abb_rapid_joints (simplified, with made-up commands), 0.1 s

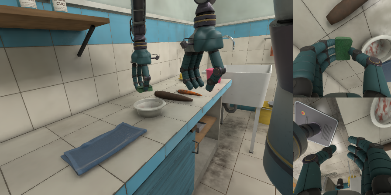R joints -57 53 -15 120 -4 23 27, 403 198 175, 0 0 -100, 91 41 0, 44, tips 0 -38 232, 37 35 235, 0 35 234, -37 35 234. L joints 18 51 -3 82 -26 42 13, 736 438 114, -1 0 -100, -97 -24 1, 47, tips 0 38 231, 37 -36 234, 0 -37 234, -37 -35 234. Torso joints 221. Camera -220 506 343, 95 -8 -31, -11 -99 -8
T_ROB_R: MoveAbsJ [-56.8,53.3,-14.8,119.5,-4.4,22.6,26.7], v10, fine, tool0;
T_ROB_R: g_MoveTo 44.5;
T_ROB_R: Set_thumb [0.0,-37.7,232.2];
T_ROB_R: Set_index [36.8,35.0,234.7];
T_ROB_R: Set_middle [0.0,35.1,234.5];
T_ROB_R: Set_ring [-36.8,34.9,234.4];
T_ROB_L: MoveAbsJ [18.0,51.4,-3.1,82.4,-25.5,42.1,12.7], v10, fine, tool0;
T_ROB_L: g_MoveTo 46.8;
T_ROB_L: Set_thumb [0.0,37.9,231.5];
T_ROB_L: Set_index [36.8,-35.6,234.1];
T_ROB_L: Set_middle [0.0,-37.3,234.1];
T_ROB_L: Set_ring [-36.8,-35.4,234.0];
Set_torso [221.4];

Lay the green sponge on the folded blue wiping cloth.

T_ROB_R: Set_thumb [0.0,-38.0,232.1];
T_ROB_R: Set_index [36.9,34.4,234.5];
T_ROB_R: Set_middle [0.0,34.4,234.4];
T_ROB_R: Set_ring [-36.9,35.3,234.5];
T_ROB_L: MoveAbsJ [18.0,50.8,-3.3,83.9,-25.7,41.3,12.8], v60, fine, tool0;
T_ROB_L: g_MoveTo 32.1;
T_ROB_L: Set_thumb [0.0,32.2,230.5];
T_ROB_L: Set_index [36.9,-32.5,233.4];
T_ROB_L: Set_middle [0.0,-35.0,233.8];
T_ROB_L: Set_ring [-36.9,-33.1,234.0];
